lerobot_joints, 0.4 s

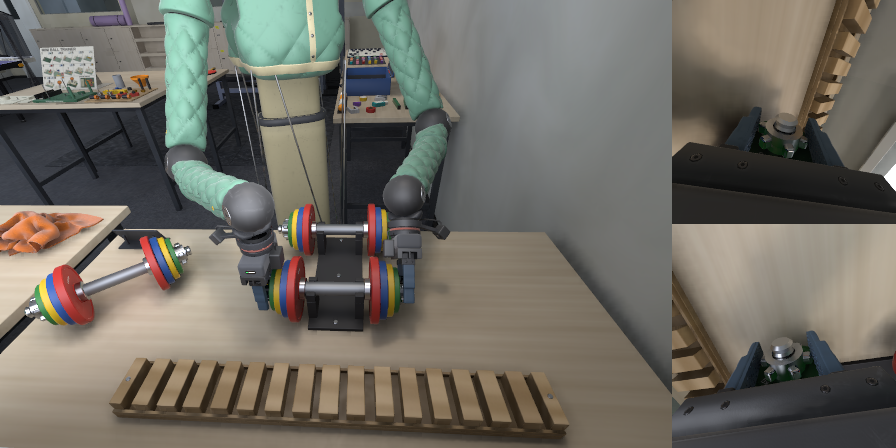R joints 18 16 -22 95 19 -103 131, 741 -198 862, 6 -1 -100, -95 31 -6, 59. L joints 22 21 -40 93 13 -55 115, 838 74 867, 66 -22 -72, 68 -22 70, 59. Torso joints 913. Base. Camera 1212 -159 1365, -78 19 -59, 26 96 -3
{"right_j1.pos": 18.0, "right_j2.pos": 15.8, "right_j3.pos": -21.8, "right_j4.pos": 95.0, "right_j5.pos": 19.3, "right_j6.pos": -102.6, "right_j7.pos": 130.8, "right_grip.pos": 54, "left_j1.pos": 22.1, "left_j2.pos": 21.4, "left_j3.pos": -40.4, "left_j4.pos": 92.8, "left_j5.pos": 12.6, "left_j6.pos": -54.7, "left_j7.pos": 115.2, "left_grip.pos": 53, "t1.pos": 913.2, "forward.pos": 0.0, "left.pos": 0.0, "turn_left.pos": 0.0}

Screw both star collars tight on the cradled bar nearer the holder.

{"right_j1.pos": 18.7, "right_j2.pos": 15.5, "right_j3.pos": -21.4, "right_j4.pos": 94.1, "right_j5.pos": 20.4, "right_j6.pos": -104.6, "right_j7.pos": 130.5, "right_grip.pos": 45, "left_j1.pos": 21.2, "left_j2.pos": 21.4, "left_j3.pos": -40.0, "left_j4.pos": 93.2, "left_j5.pos": 10.9, "left_j6.pos": -52.3, "left_j7.pos": 115.7, "left_grip.pos": 45, "t1.pos": 913.4, "forward.pos": 0.0, "left.pos": 0.0, "turn_left.pos": 0.0}
